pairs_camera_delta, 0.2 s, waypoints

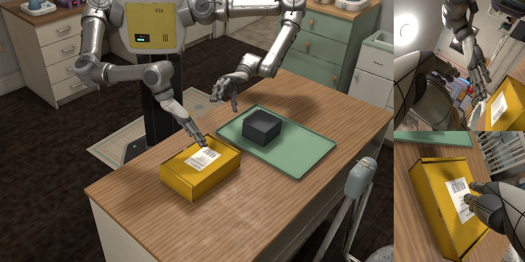R -80 24 1349, -25 88 40, 94 32 -13, 39, tips 30 105 101, 30 154 107, 5 166 110, -19 157 105. L 100 -98 1407, -17 96 -22, 64 27 72, 104, tips 9 10 133, 25 -113 135, 7 -113 135, -12 -113 132. Base. Camera 1822, -1 -79 -62

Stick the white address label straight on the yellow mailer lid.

R: position x=-43 y=-5 z=-26 rotation rx=+0.2 ry=+0.0 rz=+0.2 grip=+1 thumb thumb_x=+0 thumb_y=+0 thumb_z=+0 index index_x=+0 index_y=+3 index_z=-4 middle middle_x=-1 middle_y=+1 middle_z=-1 ring ring_x=+0 ring_y=-1 ring_z=+0 | L: position x=-1 y=+0 z=+0 rotation rx=+0.0 ry=+0.0 rz=-0.1 thumb thumb_x=+0 thumb_y=+0 thumb_z=+0 index index_x=+0 index_y=+0 index_z=+1 middle middle_x=-1 middle_y=+1 middle_z=+0 ring ring_x=+0 ring_y=+0 ring_z=+0 | base forward=+0 left=+0 turn_left=+0.0
